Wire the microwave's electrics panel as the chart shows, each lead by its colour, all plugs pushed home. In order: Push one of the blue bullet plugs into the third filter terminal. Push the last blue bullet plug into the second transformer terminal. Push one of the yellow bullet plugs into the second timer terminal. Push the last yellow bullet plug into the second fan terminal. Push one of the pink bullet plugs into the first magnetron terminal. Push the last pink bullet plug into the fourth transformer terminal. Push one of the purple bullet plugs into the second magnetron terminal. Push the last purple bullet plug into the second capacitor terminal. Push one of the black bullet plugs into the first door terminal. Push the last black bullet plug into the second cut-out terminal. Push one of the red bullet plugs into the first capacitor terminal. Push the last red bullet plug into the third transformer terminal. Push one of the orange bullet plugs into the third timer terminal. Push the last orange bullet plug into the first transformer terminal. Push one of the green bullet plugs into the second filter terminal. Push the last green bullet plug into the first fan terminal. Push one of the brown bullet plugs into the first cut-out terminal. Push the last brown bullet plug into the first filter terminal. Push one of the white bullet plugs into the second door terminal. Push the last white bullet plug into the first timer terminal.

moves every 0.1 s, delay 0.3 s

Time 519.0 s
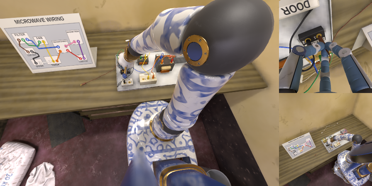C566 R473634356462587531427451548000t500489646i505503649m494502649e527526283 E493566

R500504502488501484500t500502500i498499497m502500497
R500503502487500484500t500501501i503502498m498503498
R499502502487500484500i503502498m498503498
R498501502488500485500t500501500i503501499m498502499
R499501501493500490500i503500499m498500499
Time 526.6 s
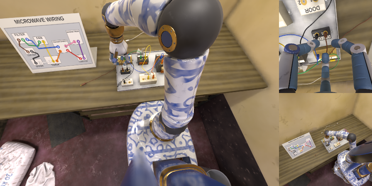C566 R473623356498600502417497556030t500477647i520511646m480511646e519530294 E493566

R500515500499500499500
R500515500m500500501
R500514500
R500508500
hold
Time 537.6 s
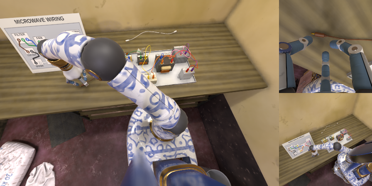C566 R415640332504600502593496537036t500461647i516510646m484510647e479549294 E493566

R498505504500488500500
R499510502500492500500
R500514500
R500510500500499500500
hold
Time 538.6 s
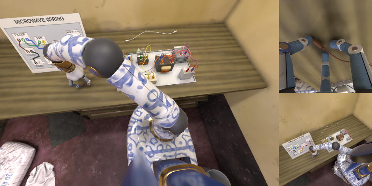C566 R413646335503600502575496566036t500460647i516510646m484510647e477553298 E493566

Ri493496500m507496500
Ri495497499m505497499
hold
hold
hold
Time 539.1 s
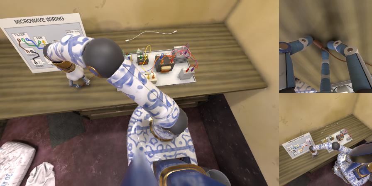C566 R413646335503600502575496566026t500461646i510506648m490506648e477553298 E493566

hold
Rt500501501
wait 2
R501502502497501503500
R502501502494501508500t500501500
R503501503489500513500
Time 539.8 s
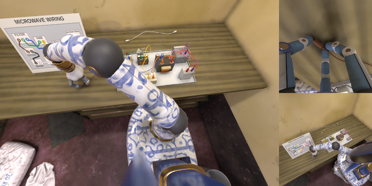C566 R413646335503600502575496566022t500461647i508504647m492504647e477553298 E493566

R503500502485500517500t500500499
R503499503481500521500t500499499i499499500m501500500
R503500503480501523500t500499500
R504500503480501523500i499499500m502500500
R503500503481500522500m501500500
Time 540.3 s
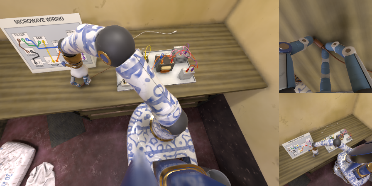C566 R414646335482597485573523564021t500462646i507504647m493504647e485550305 E493566

R502499503484500519500i499500500
R502499503487501515500
R501499502492501509500
Ri500500499
hold
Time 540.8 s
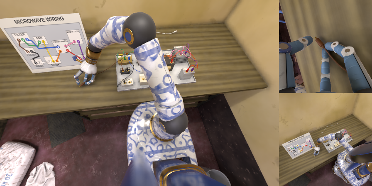C566 R414646336450575457557566549021t500461647i507504647m493504647e499553323 E493566

hold
Ri499500500
Rm500500499
Rt500503500i497499500m503498500
Rt500505500i495498500m505497500
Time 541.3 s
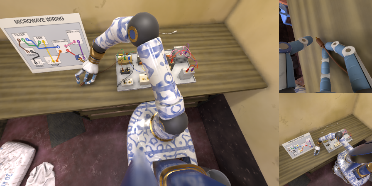C566 R414646336446571454554571546021t500461647i508504647m493504647e502555327 E493566

Rt500505500i495498500
Rt500505500i494497499m506497499
Rt500505500i493497498
Rt500505500
Rt500505500i495499498
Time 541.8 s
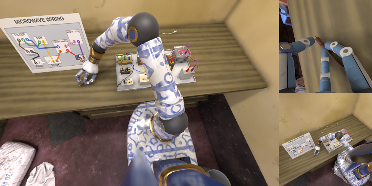C566 R414646336446571454554571546016t500466647i507502648m494503648e502555327 E493566

Rt500505500
Rt500505500
Rt500505500
Rt500505500
Rt500505500
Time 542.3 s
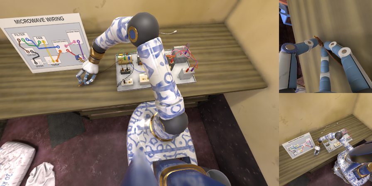C566 R414646336446571454554571546010t500474647i506501649m494501649e502555327 E493566

Rt500506500
Rt500506500
Rt500503499i491497496m508497496
Rt500506497i486494493m513494493
Rt500506497i485494492m514494492
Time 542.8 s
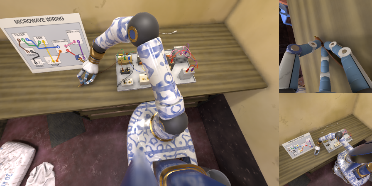C566 R414646336446571454554571546005t500481647i507501649m494501649e502555327 E493566

Ri486495493m513495493
Rt500503499i487496493
hold
Rm513496493
R500498500501499500500
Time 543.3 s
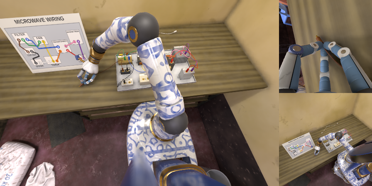C566 R414646336446571454554571546001t500485645i506500649m495499648e502555327 E493566

R500489500503498501500
R501477500507496502500
R507463503514492503500
R514455508520487503500
R526459518525483503500
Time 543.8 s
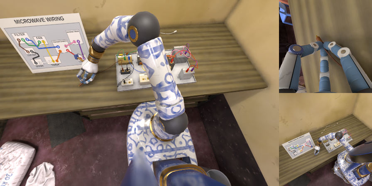C566 R414643336447572455552570549001t500485646i506500649m495499648e503554326 E493566

R537468526528480502500
R544475530529478501500
R545477531529477500500
R546478532529477499500
R546479532528476497500
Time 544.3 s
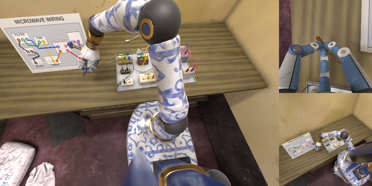C566 R427624345453584473530544585001t500485646i506500649m495499648e511541313 E493566

R546481532528476495500
R545486532527476493500
R543493531527475491500
R539503528525476490500
R528522519523477489500
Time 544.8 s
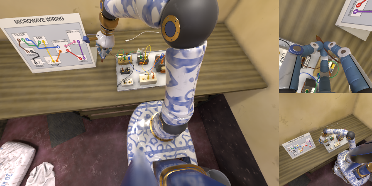C566 R451613363462592501489494599001t500485646i506500649m495499648e522532302 E493566

R516536510521479489500
R506536503516484491500
R502528500511490494500
R500516499
R500507500502499499500
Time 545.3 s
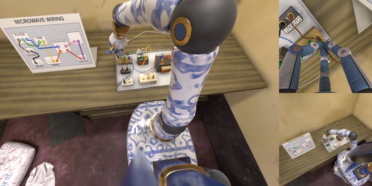C566 R466622373472592526448463576001t500485646i506500649m495499648e525530296 E493566

R500501500
hold
hold
R501503501503500502500
R502506501507500505500
R502507501508500507500
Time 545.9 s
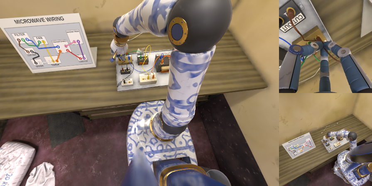C566 R466628374474591531442459570001t500485646i506500649m495499648e524530297 E493566

R502506502508500506500
R501504502505500504500
hold
hold
hold
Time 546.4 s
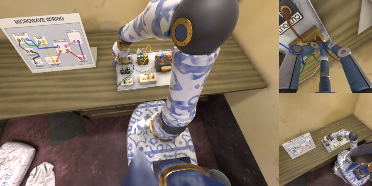C566 R466630375467585540445448565001t500485646i506500649m495499648e525529296 E493566

R501500502
R502501505
R502501506
R501502505
R500502503
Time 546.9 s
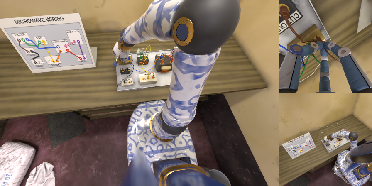C566 R467631375466584542446446565001t500485646i506500649m495499648e526529296 E493566

R500503503
hold
R500504502
R500505502501500500500
R499505502
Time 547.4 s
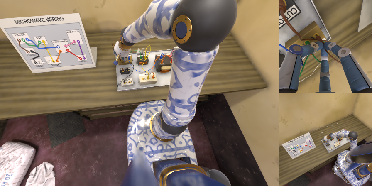C566 R467631378466584542446446565001t500486645i506501649m495500649e526530298 E493566

R499506501
R500507500
hold
hold
hold
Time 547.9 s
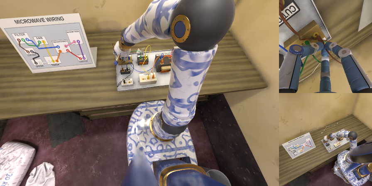C566 R467632378466584543446445564001t500487644i506503649m495503649e526530299 E493566

R499505499
R499505499499500500500
hold
hold
hold
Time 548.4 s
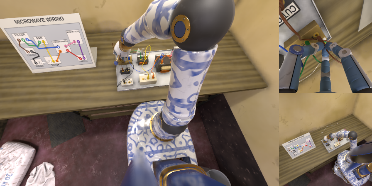C566 R467632378466584543446445564001t500487644i505504649m495503649e526530299 E493566

hold
hold
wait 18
R500503499
R500500499
R500498500
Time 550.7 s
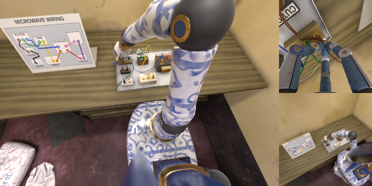C566 R467632378466584543446445564001t500487644i505504649m495503649e526530299 E493566

R501498501
hold
R500499501
hold
hold
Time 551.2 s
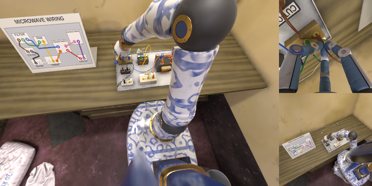C566 R468631378466584542446446564001t500486646i506501649m495500649e526530298 E493566

R501501501
R501502502
R501502501
R501503501
R501504501
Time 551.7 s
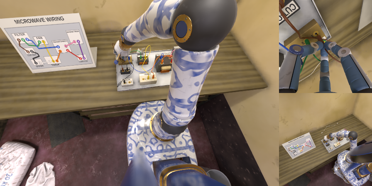C566 R468631379466584542446446564001t500486645i506501649m495500649e526530298 E493566

hold
R500505500
R499506499
R500506499
hold
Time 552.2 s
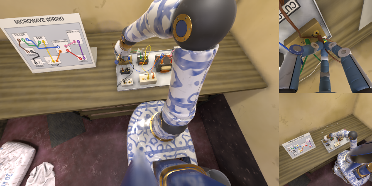C566 R468631379466584542446445564001t500486645i506501649m495500649e526530299 E493566

hold
hold
hold
hold
hold
hold
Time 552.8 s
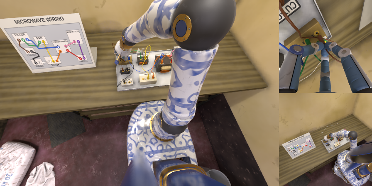C566 R468632379466584543446445564000t500487645i505503649m495502649e526531299 E493566

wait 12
R499505499
hold
hold
hold
hold
hold
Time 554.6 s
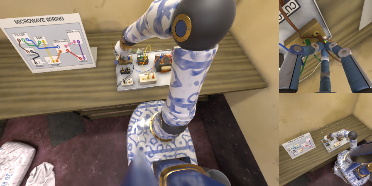C566 R468632379466584543446445564000t500487645i505503649m495502649e526531299 E493566

hold
hold
hold
hold
hold
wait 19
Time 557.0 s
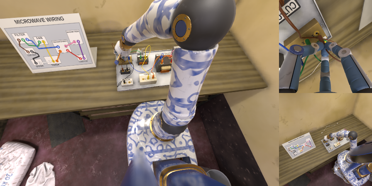C566 R468632379466584543446445564000t500487645i505503649m495502649e526531299 E493566

hold
hold
hold
hold
hold
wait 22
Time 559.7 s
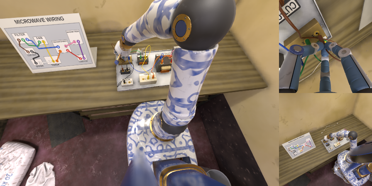C566 R468632379466584543446445564000t500487645i505502649m495502649e526531299 E493566

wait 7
R498504497
R497503494
R496502493
R497502494
R499500497
R500498499
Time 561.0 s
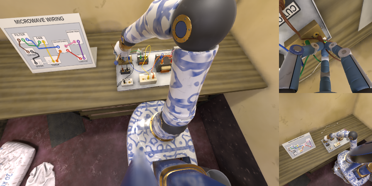C566 R467631378466584543446445564000t500487645i505502649m495501649e526530298 E493566

R500496499
R500494499
R500495500
hold
hold
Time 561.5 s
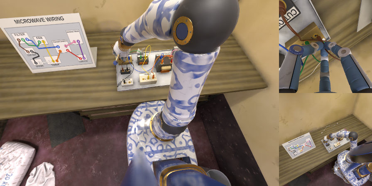C566 R467630376466584542446446564001t500486645i506500649m495500648e526530297 E493566

hold
R501501497503501497500
R501502495505502495500
R500502495504502496500
R500502499503501498500
R501502502
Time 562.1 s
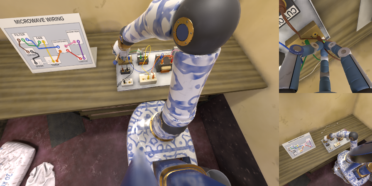C566 R467629376467584543446446564001t500486645i506500649m495500648e525529295 E493566

R500502502
R501502502
R500502502
R500502502
R500502502
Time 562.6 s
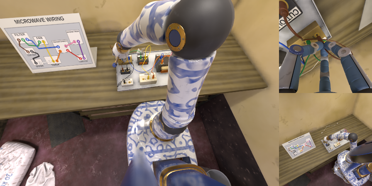C566 R467630376471583548445445562001t500486645i506500649m495500648e522529293 E493566

R501502501
R500503501
R500505500
R500505500
hold
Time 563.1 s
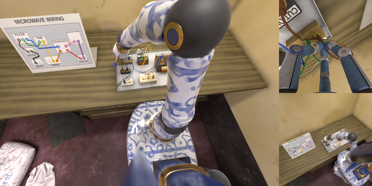C566 R467631377471583548445445562001t500486645i506500649m495500648e522529294 E493566

R500503500
hold
R500502500
R500502500499500499500
R500503500494500496500i491497495m509498495
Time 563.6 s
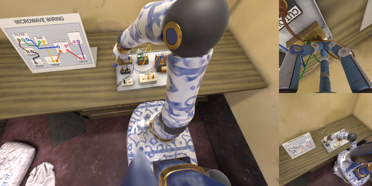C566 R467632377471583548445445562001t500486645i506501649m495500648e521530295 E493566

R500504500488500493500t500503501i498502497m502502497
R500504501485500492500t500503501i503504498m497505498
R500503501484500491500t500503501i503504498m497504498
R499502501484500491500i503502499m497502499
R499501502485500491500t500500501i503501499m497501499
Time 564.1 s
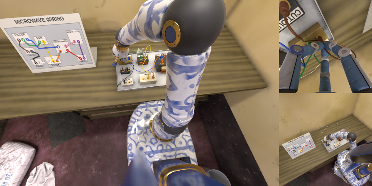C566 R467633376475588541442453566001t500487645i506502648m494502648e521530297 E493566

R498500502485500491500
R498500501486500492500i500499500m499499500
R499500501491500495500t500501500
Rt500504498i496497498m504497498
Rt500506497i493496496m507496496
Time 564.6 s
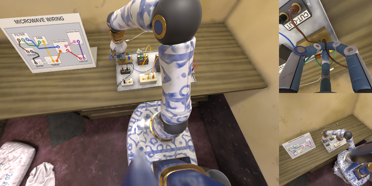C566 R468634376491598516437482575006t500490647i510506646m490506646e517536309 E493566

Rt500503498i497498498m504498498
Rt500503499i496498498m504498498
R500499500t500506497i492496496m508495496
R500498500t500508496i490495494m510494494
Rt500508496m510494494
R500499500m510494494
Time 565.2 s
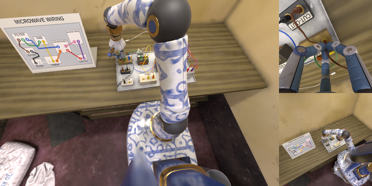C566 R467634376495600508436491576002t500492646i508504645m491505645e516539312 E493566

R501501500
R501504499
R501506499
R500508500t500509495i489494493m512493493
R500510500t500510495i488493493m514493492
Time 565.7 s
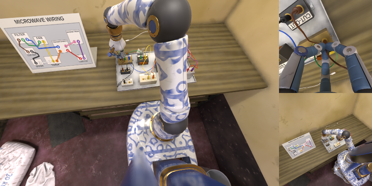C566 R468634376495600508436491576001t500493646i507504645m492505645e516539312 E493566

R500510500t500511494i486492492m515492491
R500511500
R500513500
hold
R500511501
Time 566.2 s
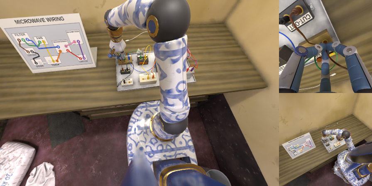C566 R467636377495600508436490576000t500494645i507504645m492504645e515539313 E493566

R500506501
R500501500
R500501500
hold
hold
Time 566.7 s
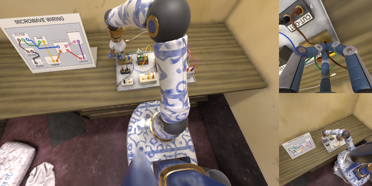C566 R467635376495600508436490576000t500494645i507504645m492504645e515539313 E493566

Rt500507495i489494492m513493492
Rt500498499i498499497m503499497
Rt500487501i508505500m493505500
R501501500t500485502i512508502m489507501
Rt500486502i513508503m488508502
Rt500494501i507504502m493504502
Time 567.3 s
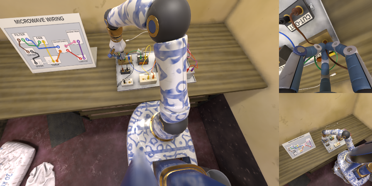C566 R468635376495600508436491576003t500492644i508504644m491504645e515539313 E493566

Rm498501501
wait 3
R500499500
hold
R500495500
R500488500
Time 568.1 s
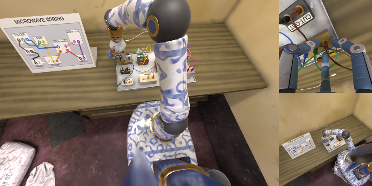C566 R468635376495600508436491576030t500477647i520511647m480511647e515539313 E493566

R500482500
R500480500499500499500
R500479500498500499500
R499477500498500499500
R500476500498500499500
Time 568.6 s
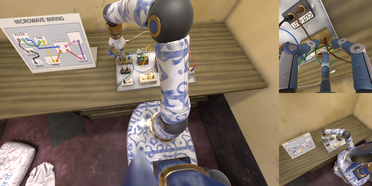C566 R468630376495600508436491577030t500477647i520511647m480511647e516538311 E493566

R500477500498500499500
R500482501498500499500
hold
R500498500
hold
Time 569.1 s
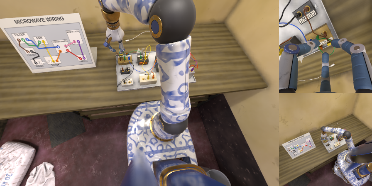C566 R468618376497600504436495577030t500477647i520511647m480511647e516537310 E493566

hold
R501501509501501500500t500501500i499500500m501500500
R502503519502502501500
R504504531503503501500
R506506541504505501500
R507509548505506502500
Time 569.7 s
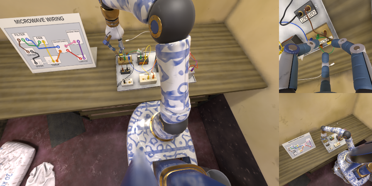C566 R468617377498600504437495577030t500477647i520511647m480511647e516538311 E493566

R508513552506506503500
R509517553507506503500
R508520552507506503500
R507521551507506503500
R508522551507506503500
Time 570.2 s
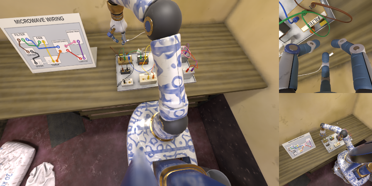C566 R471621399495599511444488582029t500478647i519511647m481511647e514546323 E493566

R507522547506506503500
R506521540505505503500
R504519527502503501500
R502516513500501500500
R500510505499500500500
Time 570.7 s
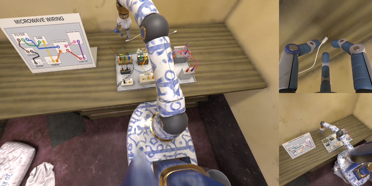C566 R474632425492597521453477586029t500478647i519511647m481511647e512564338 E493566

hold
R500500500
hold
R500500499500501500500
R499507498498504500500
